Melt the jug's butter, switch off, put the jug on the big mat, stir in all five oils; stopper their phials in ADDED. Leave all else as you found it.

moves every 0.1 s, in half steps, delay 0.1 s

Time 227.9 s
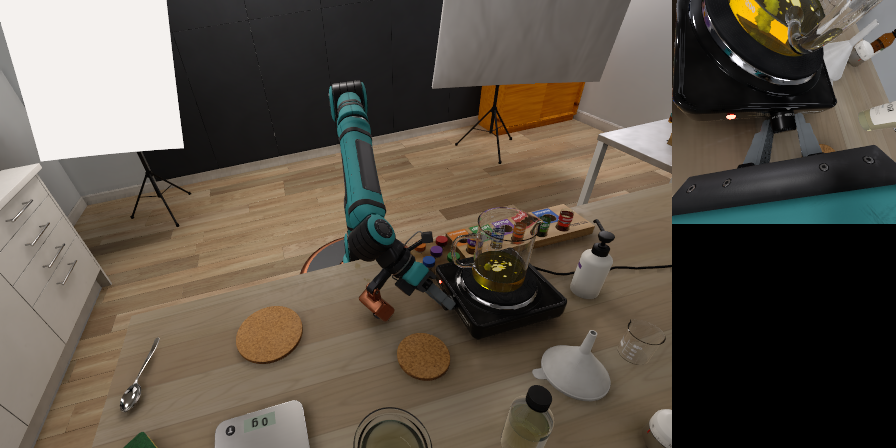C537 R544668386568565467519441421031

hold
hold
hold
hold
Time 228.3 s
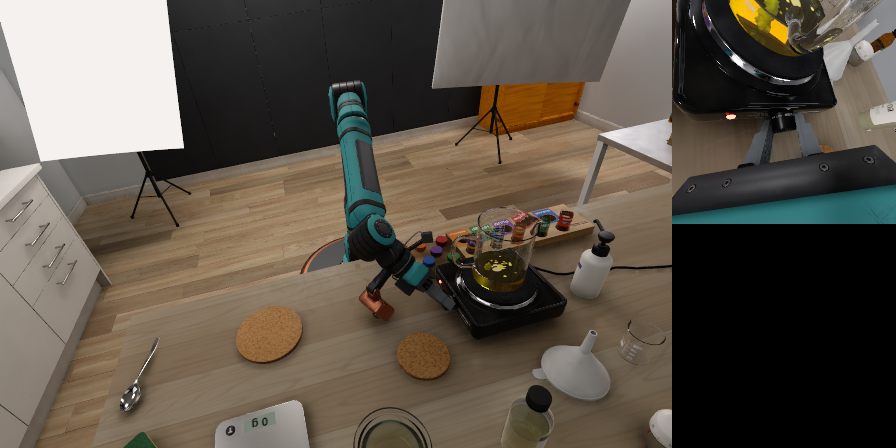C537 R544668386568565467519441421031

hold
hold
hold
hold
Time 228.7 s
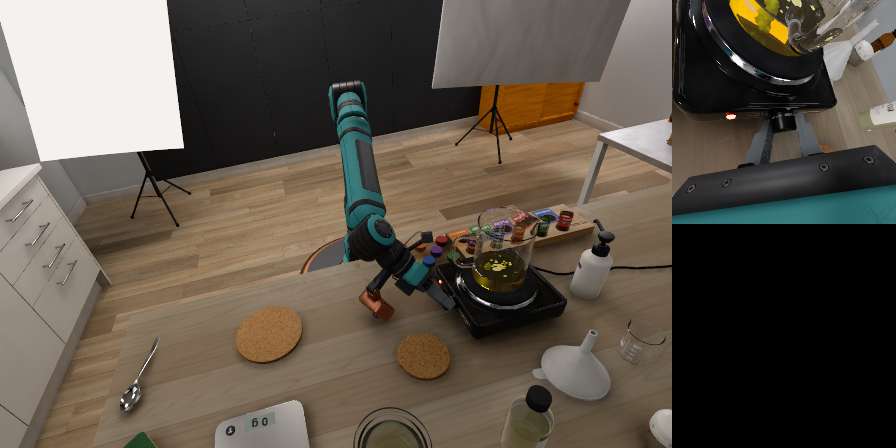C537 R544668386568565467519441421031

hold
hold
hold
hold
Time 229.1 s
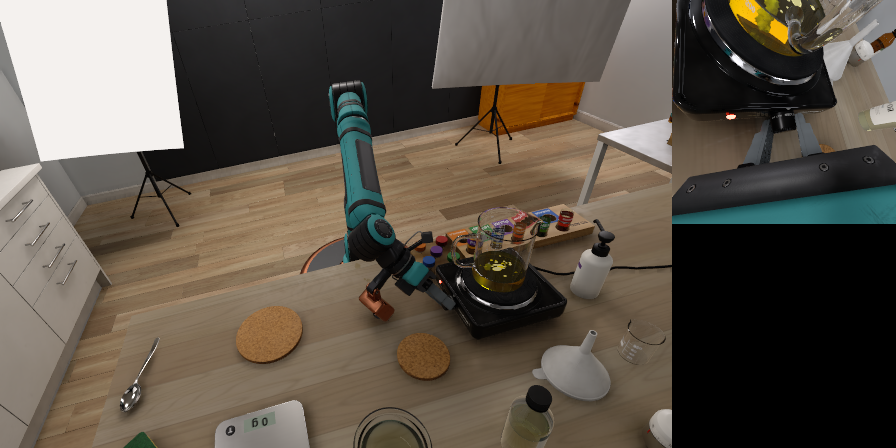C537 R544668386568565467519441421031

hold
hold
hold
hold
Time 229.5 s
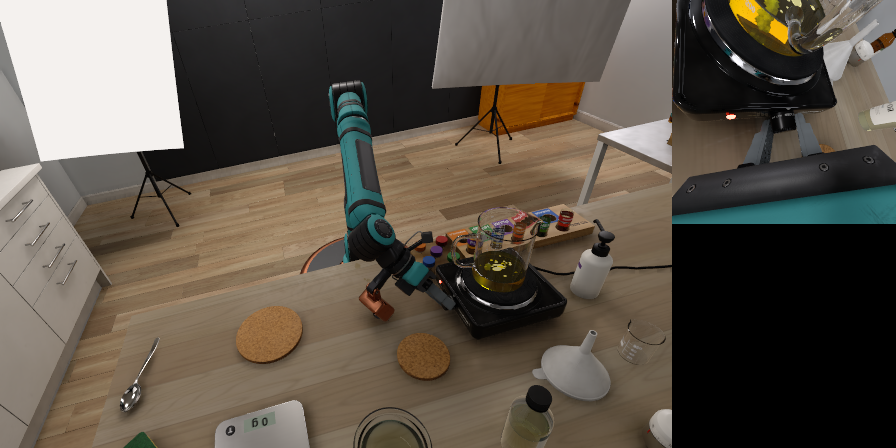C537 R544668386568565467519441421031

hold
hold
hold
hold
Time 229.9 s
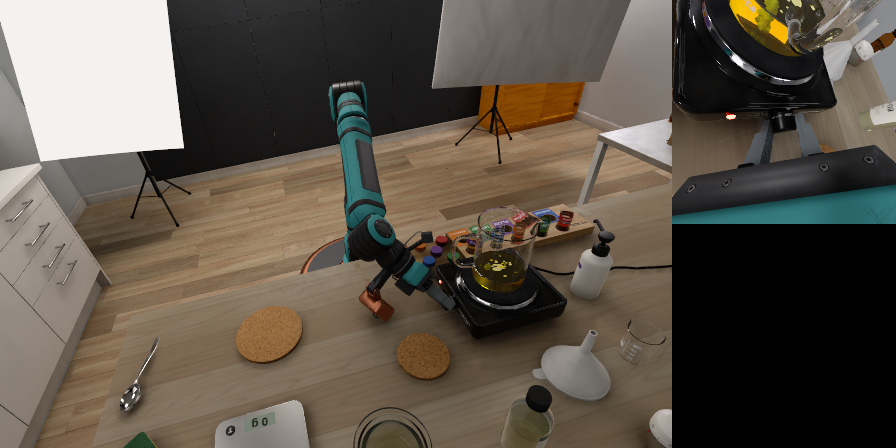C537 R544668386568565467519441421031

hold
hold
hold
hold
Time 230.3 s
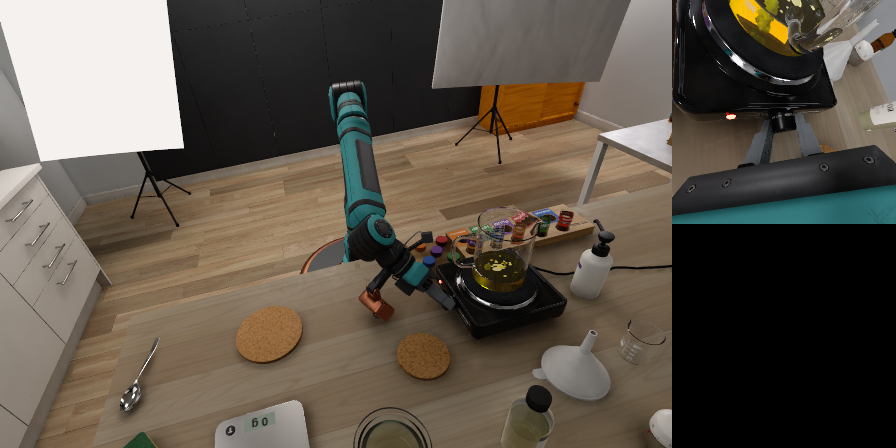C537 R544668386568565467519441421031

hold
hold
hold
hold
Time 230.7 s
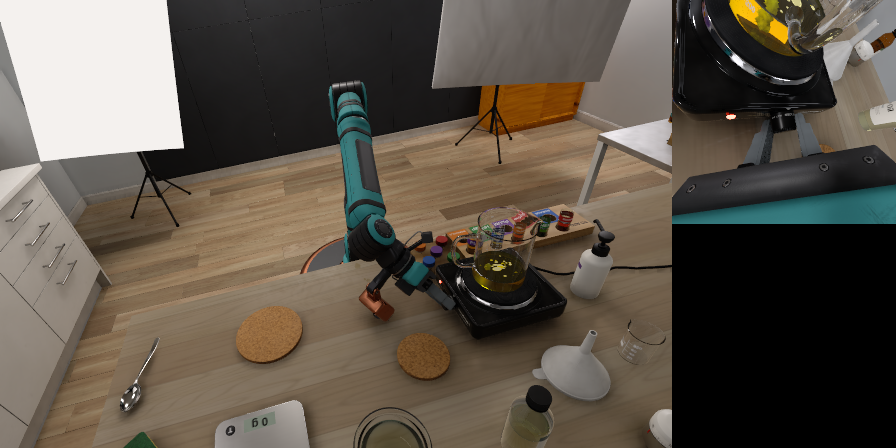C537 R544668386568565467519441421031

hold
hold
hold
hold
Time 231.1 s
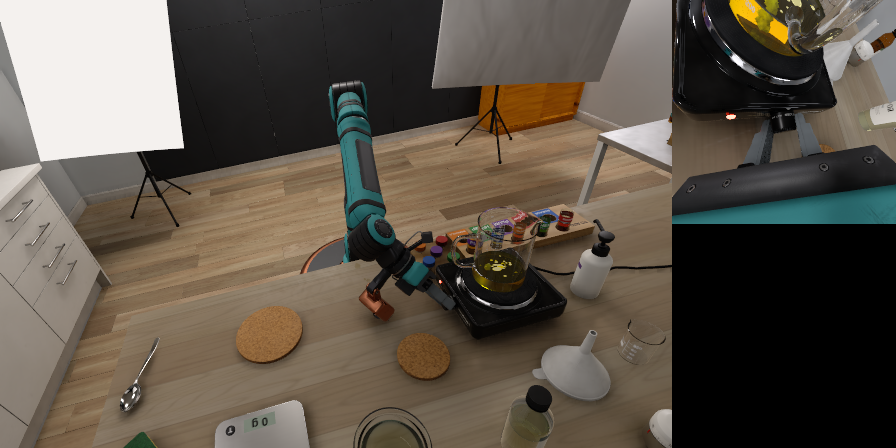C537 R544668386568565467519441421031

hold
hold
hold
hold
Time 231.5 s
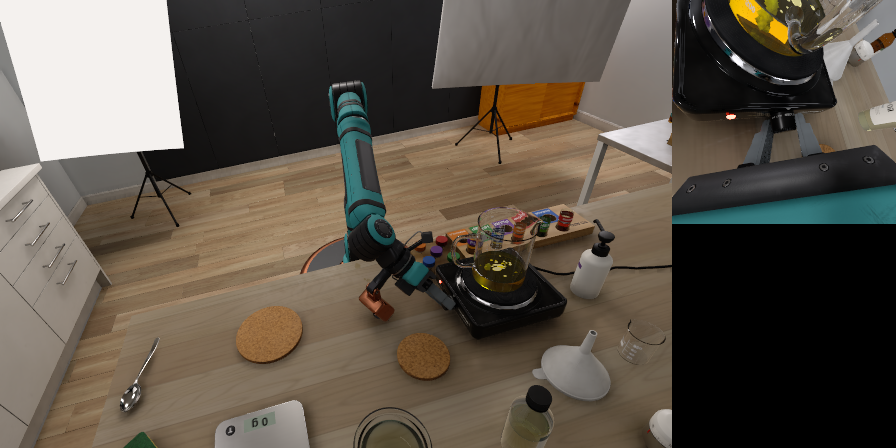C537 R544668386568565467519441421031

hold
hold
hold
hold
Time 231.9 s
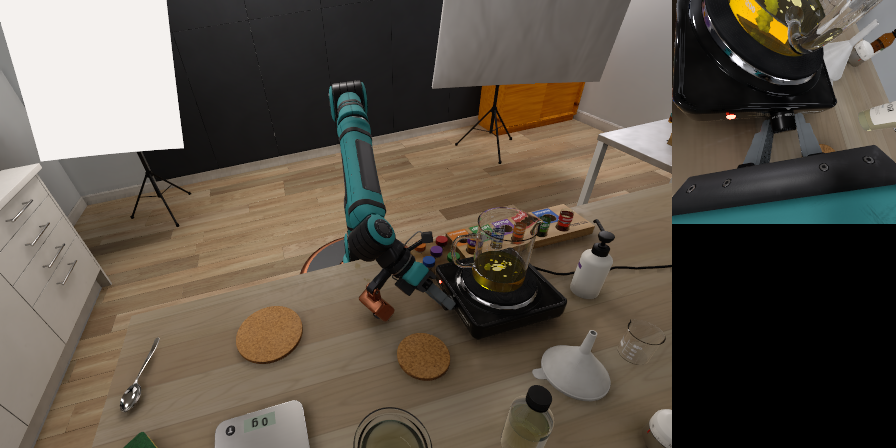C537 R544668386568565467519441421031

hold
hold
hold
hold
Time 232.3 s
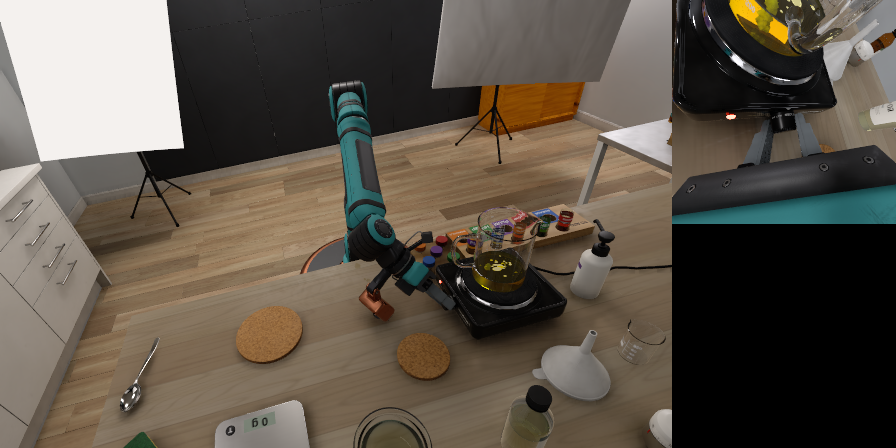C537 R544668386568565467519441421031

hold
hold
hold
hold
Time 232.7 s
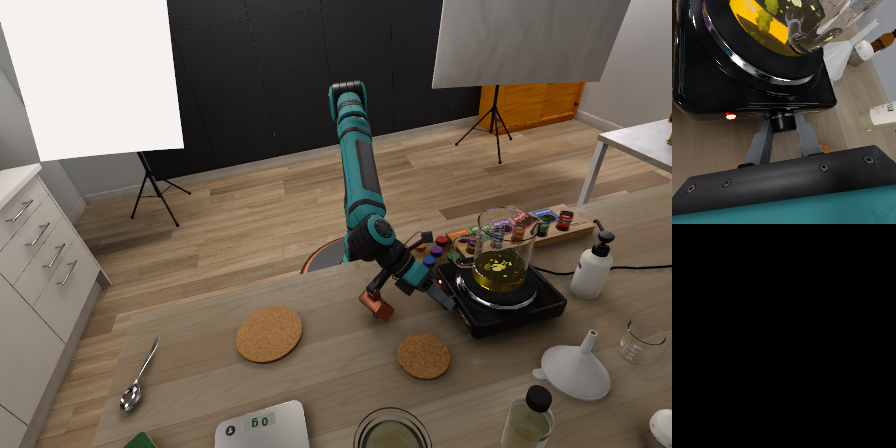C537 R544668386568565467519441421031

hold
hold
hold
hold
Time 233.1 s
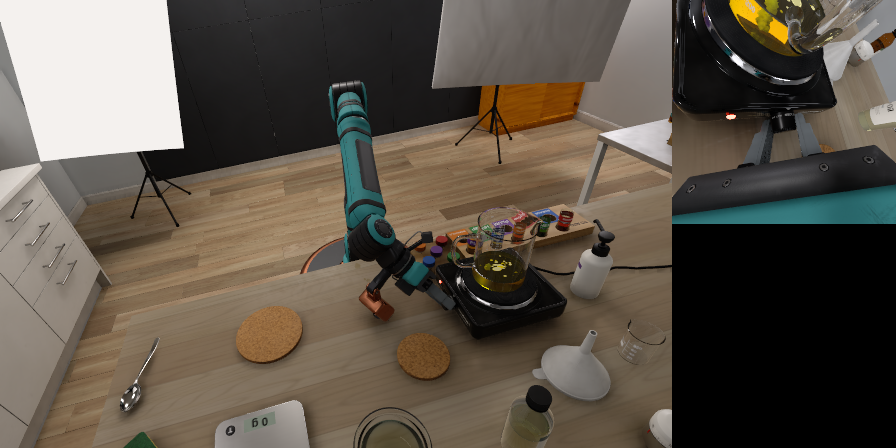C537 R544668386568565467519441421031

hold
hold
hold
hold
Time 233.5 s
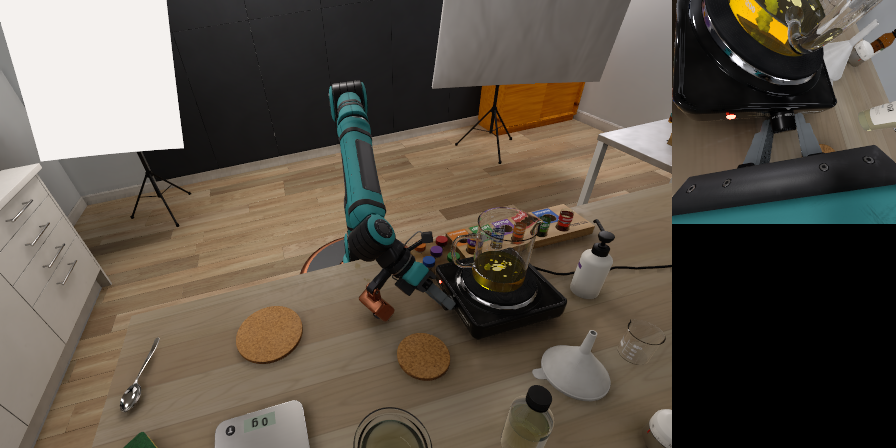C537 R544668386568565467519441421031

hold
hold
hold
hold
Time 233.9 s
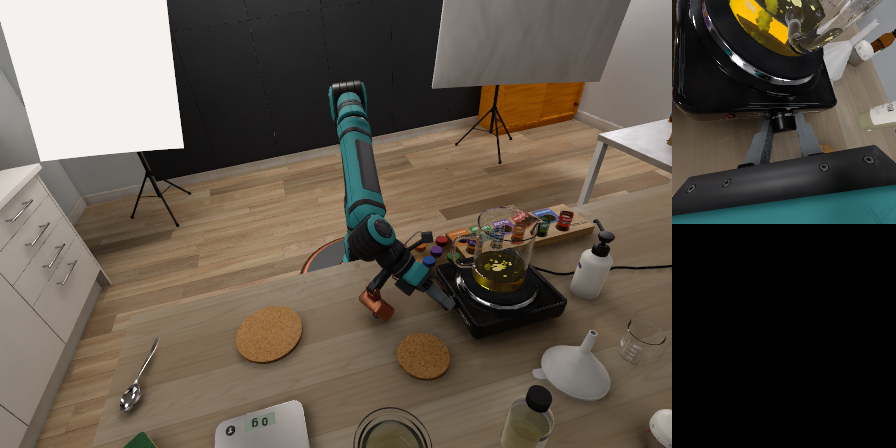C537 R544668386568565467519441421031

hold
hold
hold
hold
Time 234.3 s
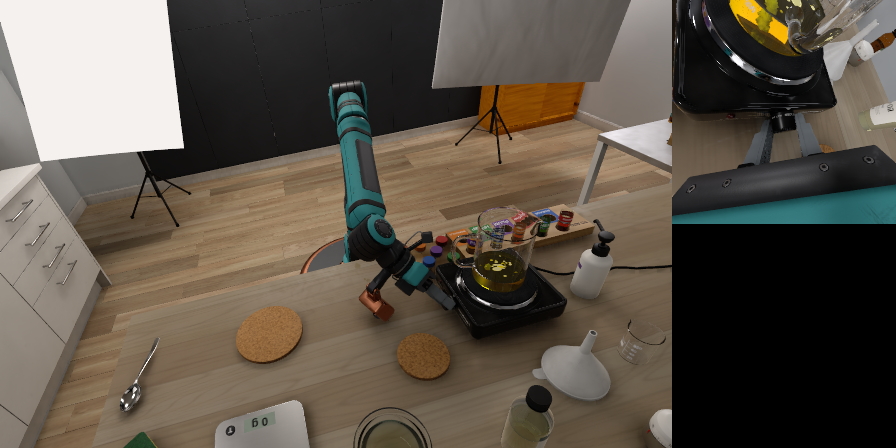C537 R544668386568565467519441421031

hold
hold
hold
hold
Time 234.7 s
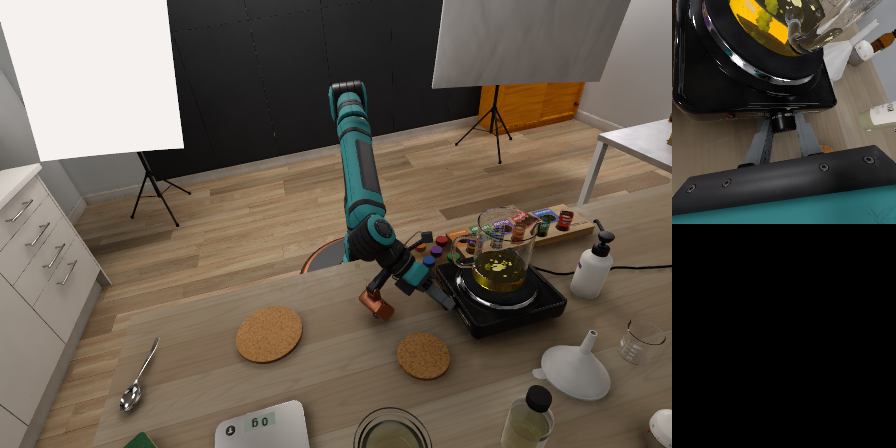C537 R544668386568565467519441421031

hold
hold
hold
hold
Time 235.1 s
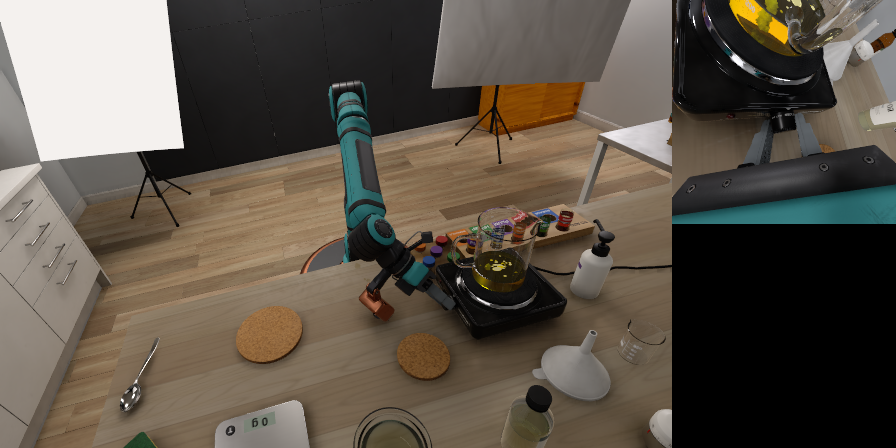C537 R544668386568565467519441421031

hold
hold
hold
hold
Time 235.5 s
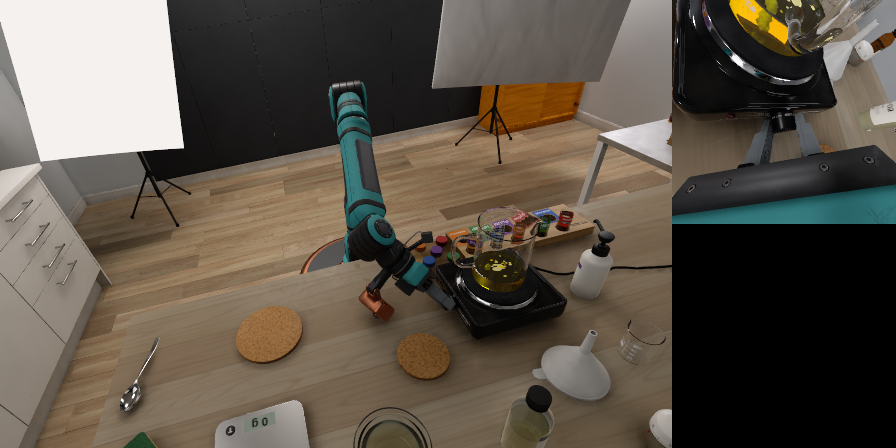C537 R544668386568565467519441421031

hold
hold
hold
hold
